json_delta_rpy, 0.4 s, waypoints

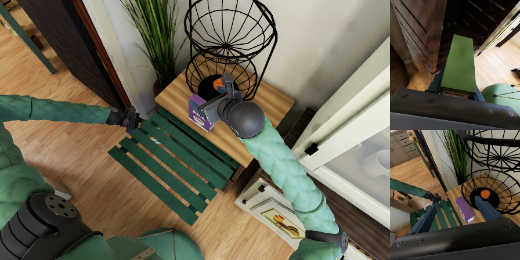R 615 203 1108, 28 76 -59, 94 -33 2, 92. L 542 502 599, 48 -66 -57, -75 -65 13, 45. Camera 278 -24 1731, 33 27 -91, 63 -78 0

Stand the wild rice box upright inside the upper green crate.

{"right": {"position": {"x": 36.9, "y": 40.0, "z": -69.8}, "rotation": {"roll": 3.4, "pitch": 0.0, "yaw": 16.4}, "grip": 0.78}, "left": {"position": {"x": 18.5, "y": -113.0, "z": -29.2}, "rotation": {"roll": -3.5, "pitch": -3.0, "yaw": 13.3}, "grip": 0.38}}
